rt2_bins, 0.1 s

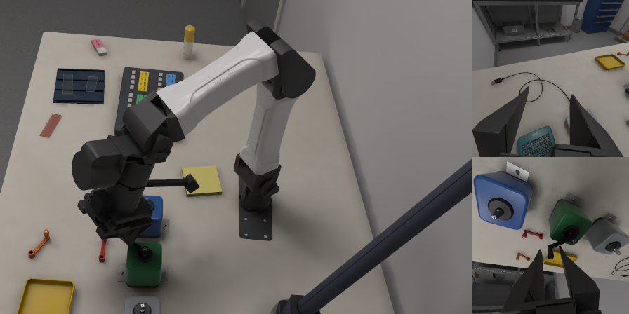R 310 -125 873, 25 20 -95, -63 78 -1, 32. L 289 327 897, 84 -27 -47, -37 -92 -12, 75. Camera 241 467 1718, -11 -69 -72, -99 0 15

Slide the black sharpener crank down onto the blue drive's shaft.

0 128 128 128 128 128 129 206 128 128 128 128 128 128 0
